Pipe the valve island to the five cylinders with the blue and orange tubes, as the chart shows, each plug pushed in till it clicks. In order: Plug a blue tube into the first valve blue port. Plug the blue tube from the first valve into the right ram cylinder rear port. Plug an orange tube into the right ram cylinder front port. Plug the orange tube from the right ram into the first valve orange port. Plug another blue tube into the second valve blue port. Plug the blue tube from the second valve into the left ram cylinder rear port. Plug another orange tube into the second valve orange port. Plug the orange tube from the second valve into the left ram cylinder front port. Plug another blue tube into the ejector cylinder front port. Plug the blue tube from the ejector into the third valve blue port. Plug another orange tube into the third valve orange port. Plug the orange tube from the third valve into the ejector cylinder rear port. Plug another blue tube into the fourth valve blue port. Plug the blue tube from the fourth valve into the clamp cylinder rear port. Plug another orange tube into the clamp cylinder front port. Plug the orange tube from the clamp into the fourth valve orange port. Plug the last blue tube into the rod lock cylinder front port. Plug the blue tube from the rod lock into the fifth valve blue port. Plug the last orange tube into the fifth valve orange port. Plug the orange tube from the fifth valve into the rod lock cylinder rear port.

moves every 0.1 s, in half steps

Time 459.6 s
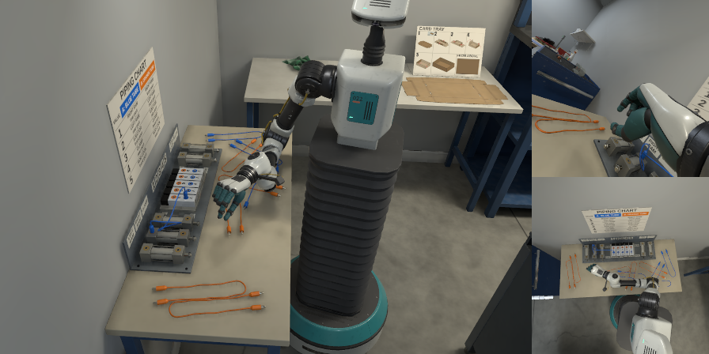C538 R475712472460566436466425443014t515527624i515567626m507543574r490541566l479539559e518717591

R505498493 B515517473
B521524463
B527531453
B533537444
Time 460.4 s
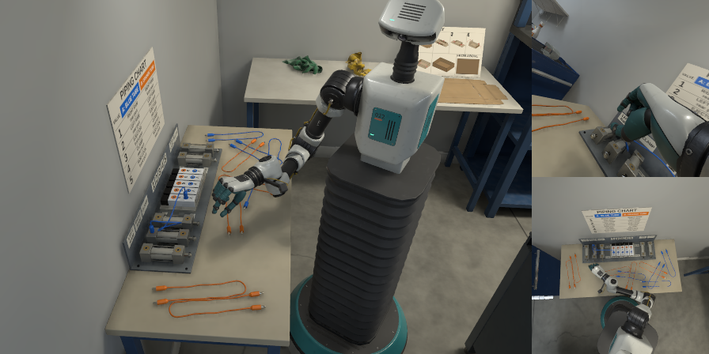C538 R472711476443566451450425456014t515527624i515567626m507543574r490541566l479539559e549718576

B547550420
B548550419
B546549422
B544547424
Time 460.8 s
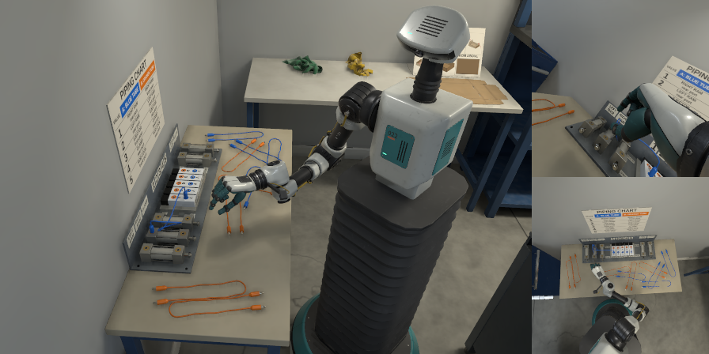C538 R470711479433566466441425469014t515527624i515567626m507543574r490541566l479539559e568717560

B541544430
B538541435
B533536443
B528531451
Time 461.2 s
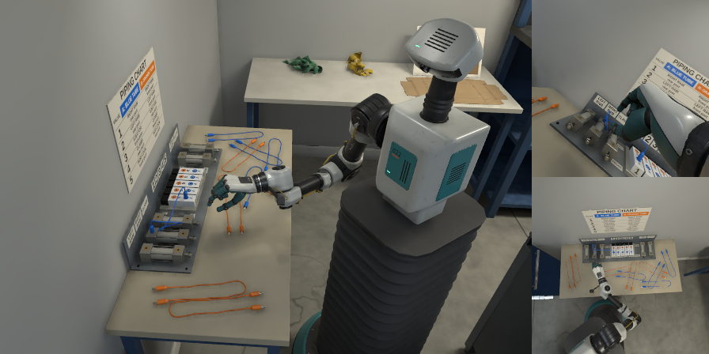C538 R468712483428566480436425481014t515527624i515567626m507543574r490541566l479539559e580717544

B522525462
B516518472
B509510484
hold
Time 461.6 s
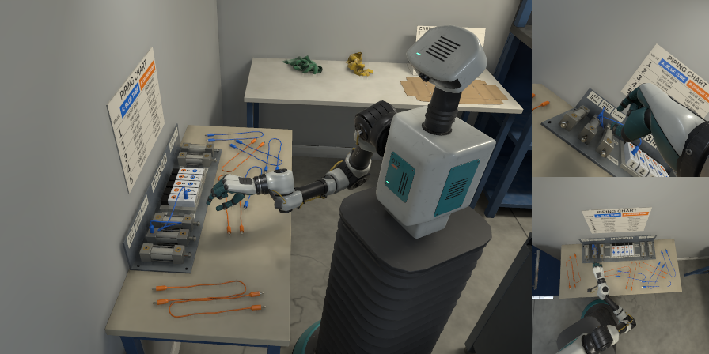C538 R468712484426566487435425487014t515527624i515567626m507543574r490541566l479539559e585717535

hold
hold
hold
hold
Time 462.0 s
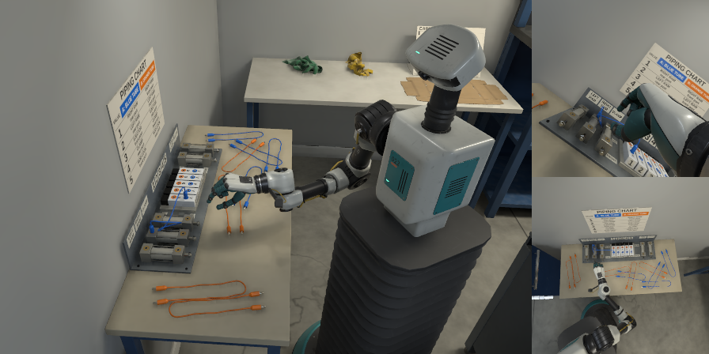C538 R468712485426566486435425487014t515527624i515567626m507543574r490541566l479539559e585717534

hold
hold
hold
R500498498504496498500
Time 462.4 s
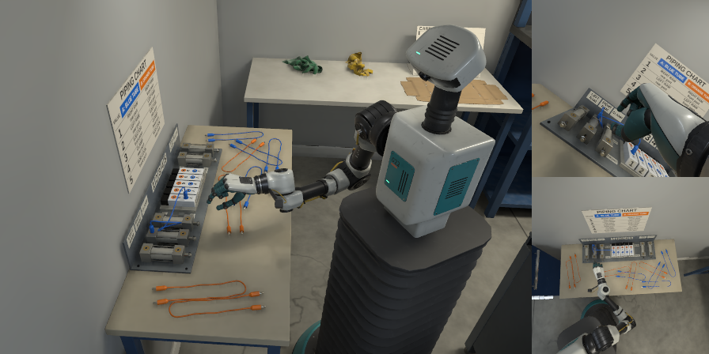C538 R468712485426566486435425487014t515527624i515567626m507543574r490541566l479539559e585718534

R497498494508492495500
R494496487513484492500
R492496479521478492500
R486498467527470491500
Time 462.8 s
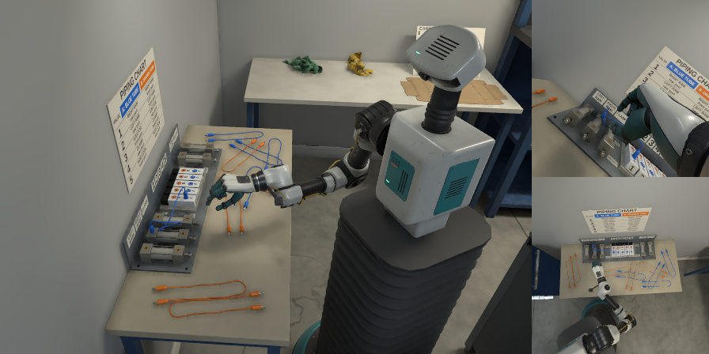C538 R467712483431571485434430474014t515527624i515567626m507543574r490541566l479539559e582717535

R483500456531466491500
R479502442535462492500
R476502430540460494500
R471502417542456497500
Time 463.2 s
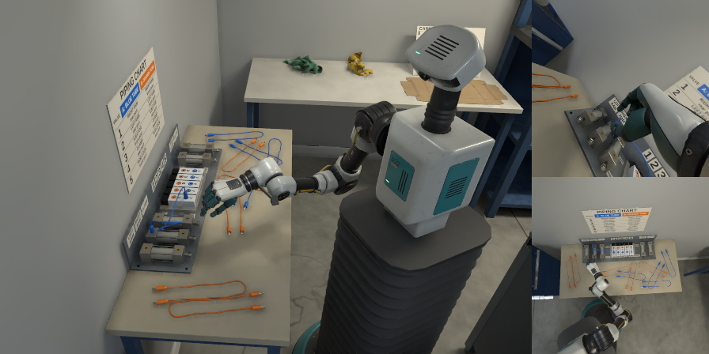C538 R463713473438578487440443443014t515527624i515567626m507543574r490541566l479539559e572720527

R465502405544454501500
R460506392547450507500
R459510380550446513500
R458522374551444521500
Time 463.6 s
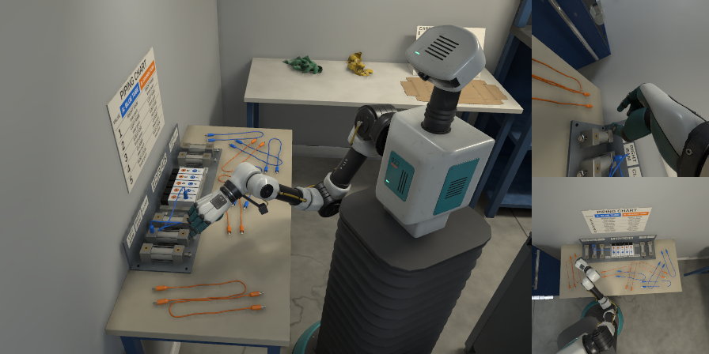C538 R455715453439579492467465413014t515527624i515567626m507543574r490541566l479539559e557722500

R458536372547442529500
R461562382544442535500
R463582401536446538500
R466592431526458531500
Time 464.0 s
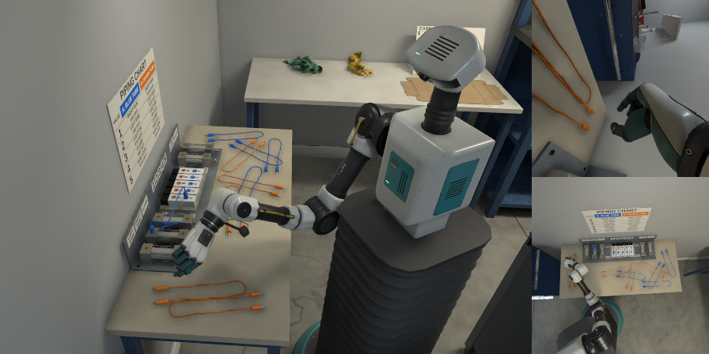C538 R447726429427567488508491401014t515527624i515567626m507543574r490541566l479539559e550717479

R469586455517472522500
R477562478507486511500
R485538490
R492516499500500502500
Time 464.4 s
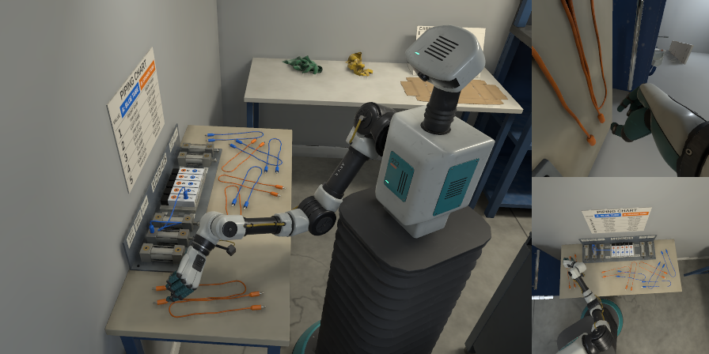C538 R441739422423561482522500402014t515527624i515567626m507543574r490541566l479539559e546715477

hold
R502498502
hold
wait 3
R504496502
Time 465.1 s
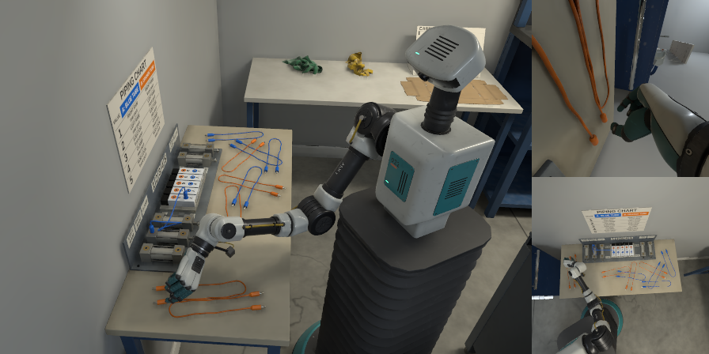C538 R440740422422560483522500402014t515527624i515567626m507543574r490541566l479539559e546715477

hold
hold
hold
R492504497
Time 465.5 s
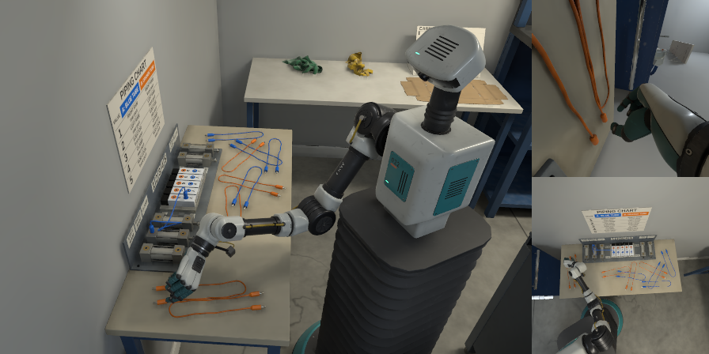C538 R441740423422560483522500402014t515527624i515567626m507543574r490541566l479539559e546715477

R481514494500502500500
R475522495
R479526494500502500500
R486522498
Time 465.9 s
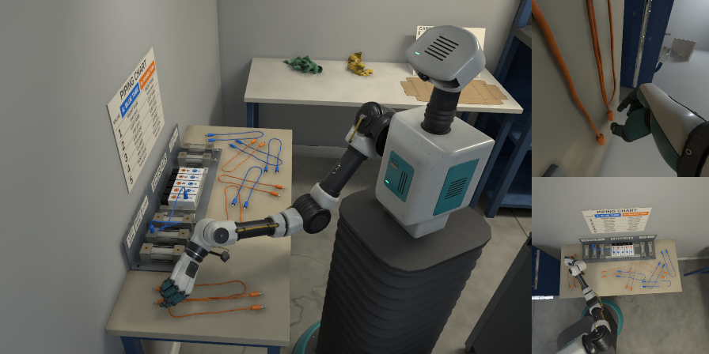C538 R436745422422560484520500402014t515527624i515567626m507543574r490541566l479539559e542712476

R496520496
R500514498
R502512498
hold
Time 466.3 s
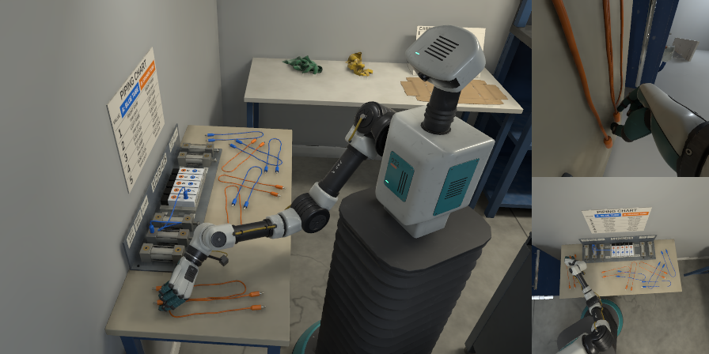C538 R435749421422560484520500402014t515527624i515567626m507543574r490541566l479539559e541712476

hold
R504500500
Rt500504500i500494500
hold
Rt501504500i501493499
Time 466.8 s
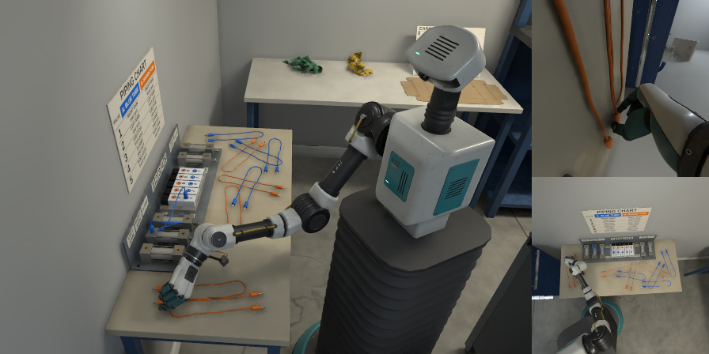C538 R435749421422560484520500402009t515530624i515564626m507543574r490541566l479539559e541712476

Rt500504500i501492499
hold
Rt501504500i501494500
Rt500504500i501493500
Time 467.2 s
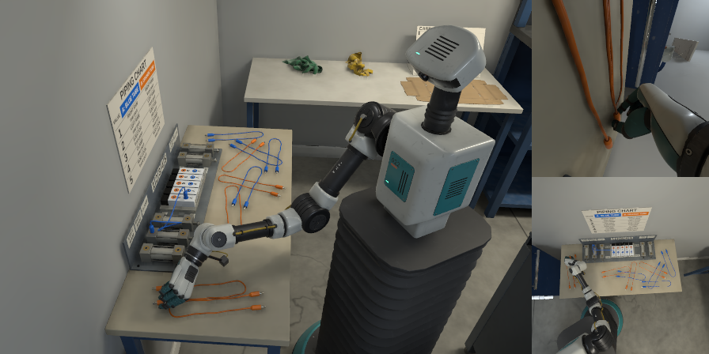C538 R435749421422560484520500402004t515533624i515559626m507543575r490541566l479539559e541712476

Rt501504499i501493498m500500499
Rt502514495i503484493m500500497r500500497l500500498
Rt503524490i505475488
Rt503526489i505474487m500500497r500500497l501500497
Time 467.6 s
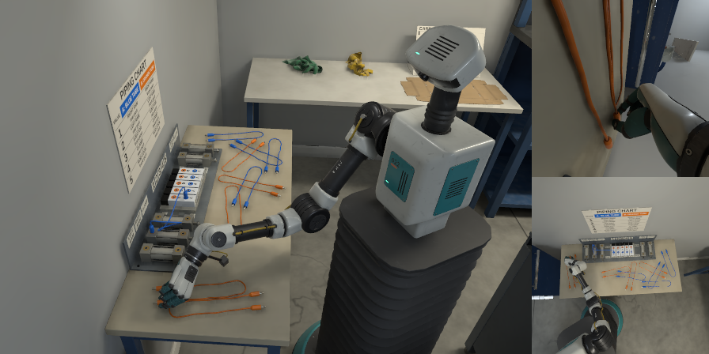C538 R435749421422560484520500402001t515535624i516557626m507543572r490541564l479540557e541712476

Rt503526489i505473487m500500497r500500497
Rm500500497l501501498
Rm500500497r500500497l500500498
Rm500500497l500500498
R504498502m500500497r500501497l500500498
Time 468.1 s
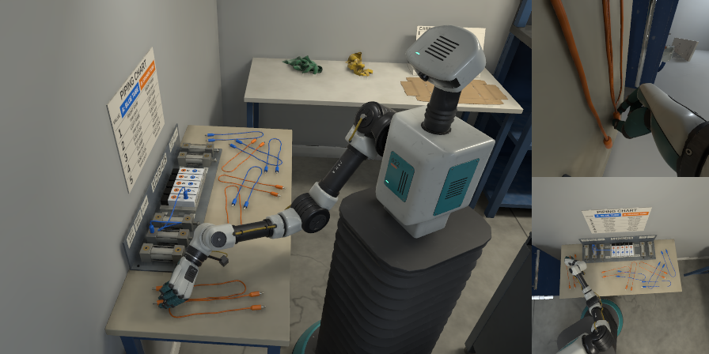C538 R435749421422560484520500402000t515535624i516557626m507544567r490541560l479540554e541712476

R504484502
R502462502m500500497r500501497l500501498
R501424508t503522491i504476489
R504398520502504496500t502514496i502484494m500501498r500501498
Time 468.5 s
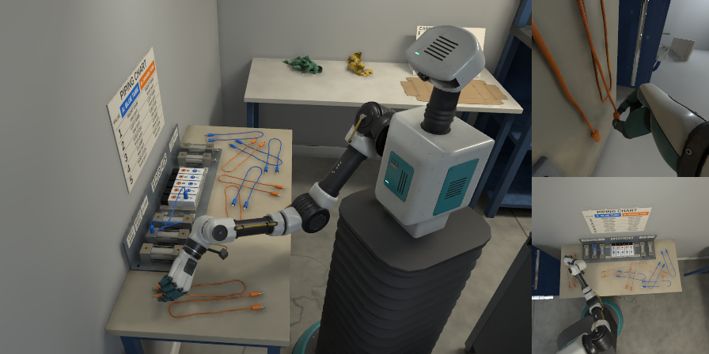C538 R435739423422560484520500402001t515535624i516557626m507544564r490542557l478541552e542712476

R504384538504516479500t502511497i502487496m500501498l500501499
R504384552506532459500t502514495i503484494r499501499
R501400564504542445500t502518494i503482493
R502424574499548438500t502520492i503480491
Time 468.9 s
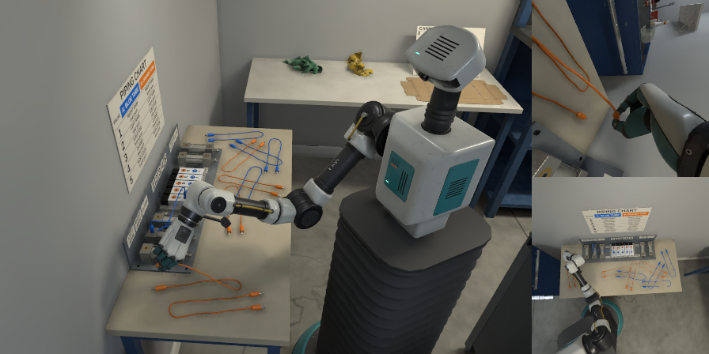C538 R436720434440580500499499400002t515534624i516557626m507545562r490543556l478542551e536708476

R501446580495548436500t503523491i504477489
R501460584489548437500t504525489i505475488
R502474586485548437500t503523491i504477490
R502482586479548440500t502515495i503485494r500501500
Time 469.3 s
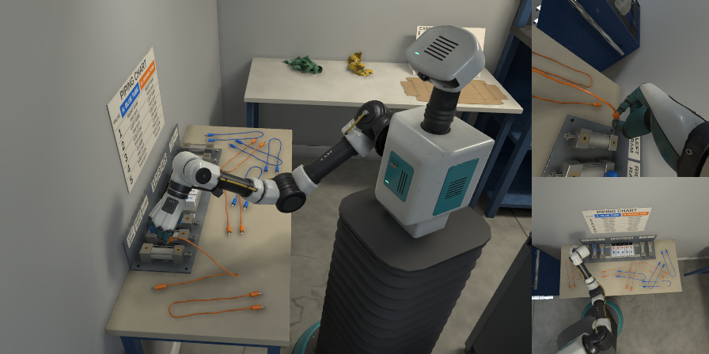C538 R438714451481598506466499406002t515534624i517557626m507545562r489543556l478542551e524700485

R501490584476546442500t501512497i501488496
R503494584470546445500t502512496
R503500582466548447500
R505506578462548452500
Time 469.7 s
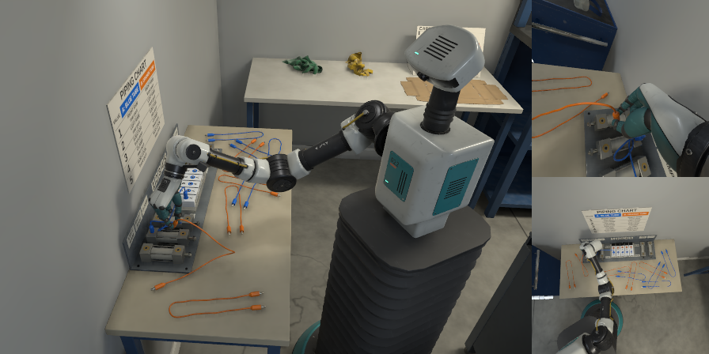C538 R439714467517597485437499422002t515534624i516558626m507545562r490543556l478542551e519694502

R506518572457548454500
R505528564455544461500
R505548548465534472500t502513496i503486495
R504560532476524483500t501512496i502487495
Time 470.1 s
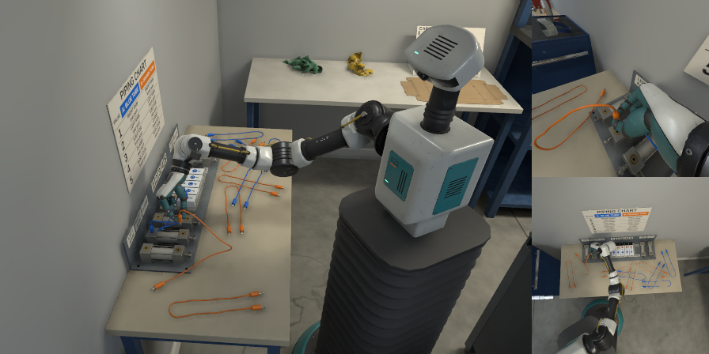C538 R440721478531583454418499443002t515534624i516558626m507545562r490543556l478542551e522694520

R506556513487512491500
R504538504
R504518500
hold
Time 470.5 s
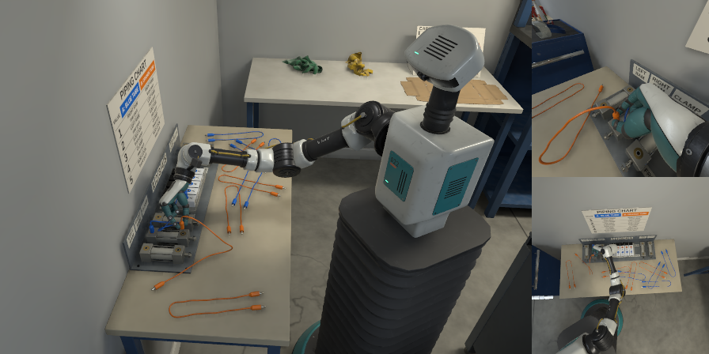C538 R440729479532580449416499446002t515534624i516557626m507545562r490543556l478542551e525696522

hold
hold
hold
hold
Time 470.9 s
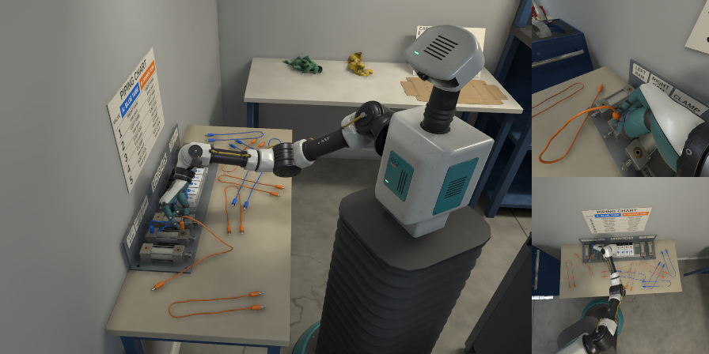C538 R440729479532580449416499446002t515534624i516557626m507545562r490543556l478542551e525696522

hold
R504498498498500498500
R502502498
R502508500496500496500
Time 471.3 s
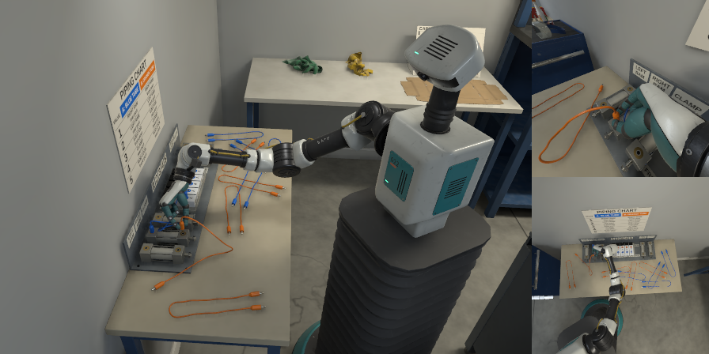C538 R440729479532579449416499445002t515534624i516557626m507545562r490543556l478542551e524695521

R502508500496500496500
R502506500
R502506500
R502506500
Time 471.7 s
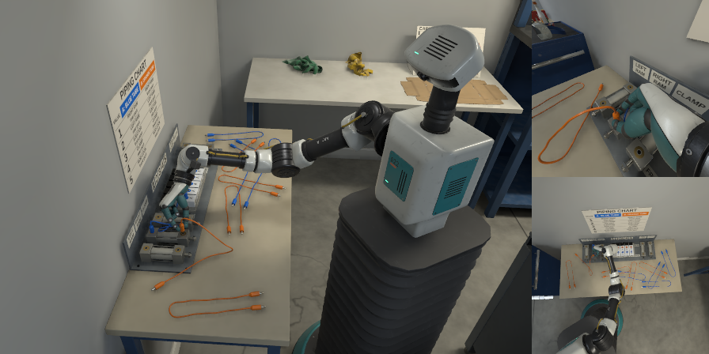C538 R440732479534578447416499445002t515534624i516557626m507545562r490543556l478542551e524695521

R504508500
R504508500
R504510500
R504510500t501514496i503486495
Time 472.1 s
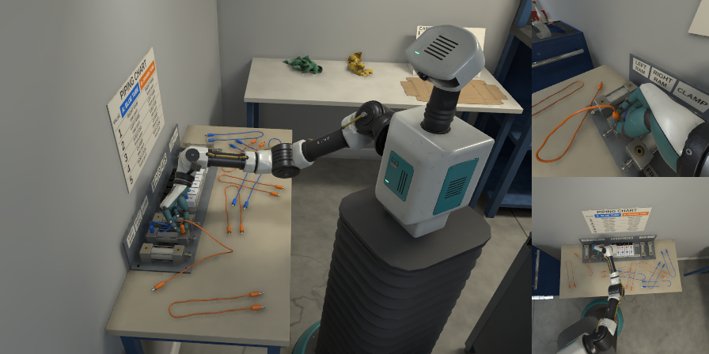C538 R440733479533578447416499445002t516534624i516557625m507545562r490543556l478542551e524695520

R506512499t501516495i503483494
R506514501t501519493i503481492
Rt501522492i503478490
R504494500t502525490i505475488
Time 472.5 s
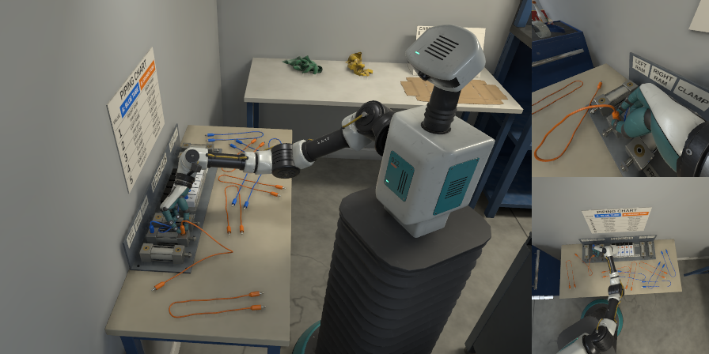C538 R440734480533578447416499446002t516534624i517557626m507545562r490543556l478542551e523695520

R504494498
Ri504475488
hold
hold
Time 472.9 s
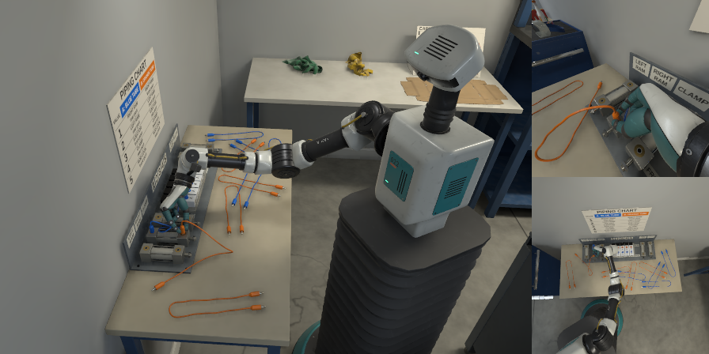C538 R440734479534578447416499445002t516534624i516556625m507545562r490543556l478542551e524695520

hold
R504502502t502521492i504479491
R506510503t502520493i504480492
R506516503t502523491i504477490
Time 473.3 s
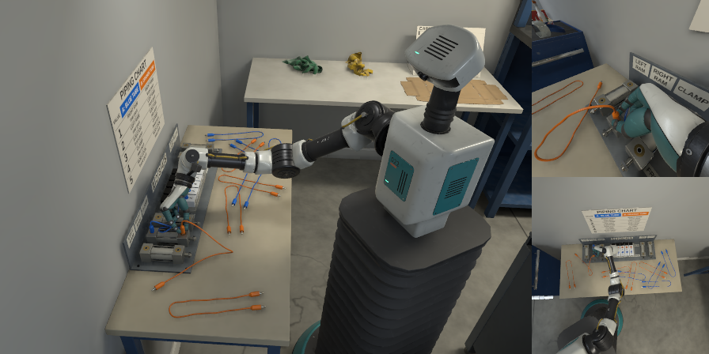C538 R440734480533578447416498445002t516534624i516557626m507545562r490543556l478542551e524695520

R508520503t502527489i505473487
R508526503t502531486i506469484
R510528503502502498500t503534483i506465480
R510524501t503537480i507462476
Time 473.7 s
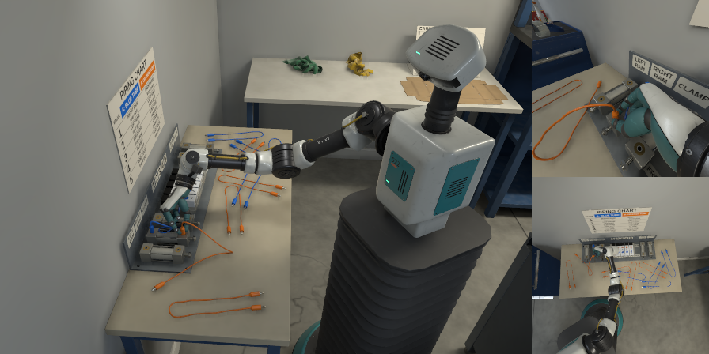C538 R440736480532578446416498446000t517536624i517557626m507545562r490543556l478542551e524695520

Rt504541477i508459473
hold
hold
R506508499502500498500i509458473
R504496500500500500500t504539479i508458474m500500501
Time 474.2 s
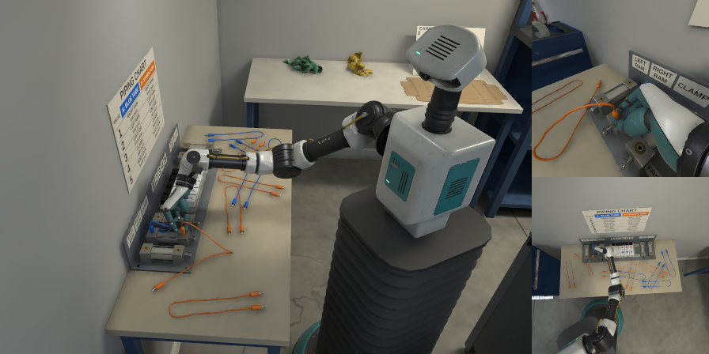C538 R440736480532578446416498446000t517537624i516558626m507545562r490543556l478542551e524696520

R504494498t502529486i506467482m500500502r500499502l500499501
Rt500509496i502488495m500499504r500499504l501499503
Rt499494500i499505499m500498508r501496507l501498507
Rt499493501i499507500m499499509r500498507l501499504
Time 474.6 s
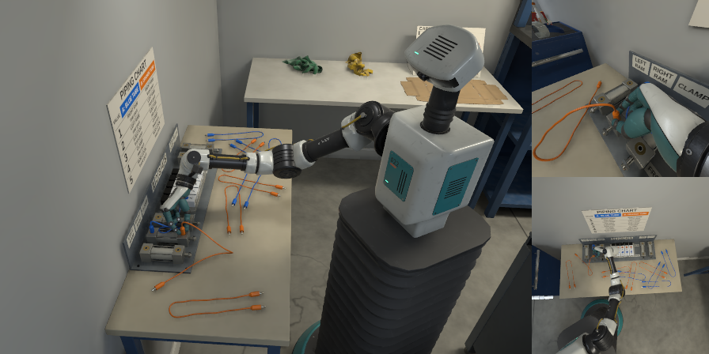C538 R440736480532578446416498446003t516534623i516561625m507543569r490540562l479540556e525696521

Rt499493501i499507500r500499505
Rt499494501m500501503r500501503l500500502
Rt498495500i499501500r500500502
Rm500500501
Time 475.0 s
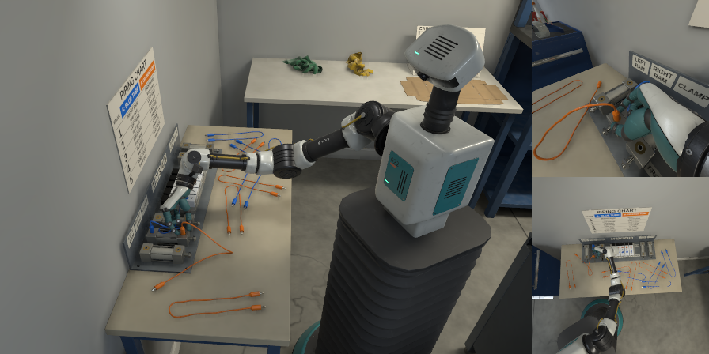C538 R440736480532578446416498446013t515527624i515565625m507544574r490540566l478540558e525696521

Rt500501500l500500501
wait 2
Rt500501500l501499501
Rt500501500
R500490504t500499500i500502500
R495478513
